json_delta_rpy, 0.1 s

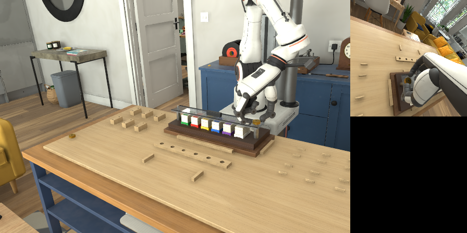R 498 230 943, -2 -1 -100, 80 -60 -1, 14, tips 25 42 154, 24 91 157, 9 62 105, -14 57 93, -30 56 85. Base. Camera 1372 619 1358, -71 -60 -37, -62 78 -7

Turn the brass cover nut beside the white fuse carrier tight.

{"arm": {"position": {"x": 0.1, "y": 0.1, "z": -0.3}, "rotation": {"roll": 0.1, "pitch": 0.0, "yaw": 8.7}, "grip": 0.05, "thumb": {"thumb_x": 0.4, "thumb_y": 2.1, "thumb_z": -0.4}, "index": {"index_x": 0.5, "index_y": -1.6, "index_z": 0.0}, "ring": {"ring_x": 0.0, "ring_y": -0.1, "ring_z": 1.0}}}
